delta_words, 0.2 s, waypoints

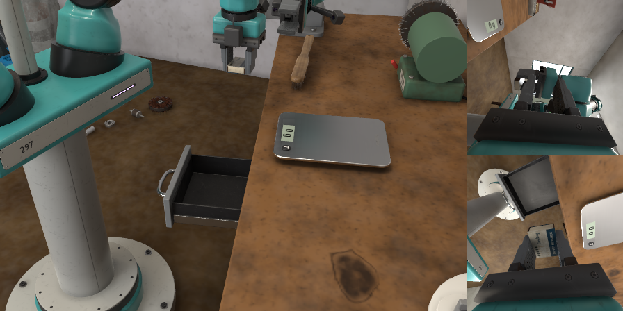R 10 443 951, 0 100 0, 95 0 -31, 37. L 113 381 1035, -28 1 -96, 0 -100 -1, 34. Camera 1365, 0 58 82, 100 0 0

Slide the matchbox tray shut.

R left 31 down 27 away 34 tipaway 0 close 4 L left 1 up 8 away 13 tipaway 0 open 26
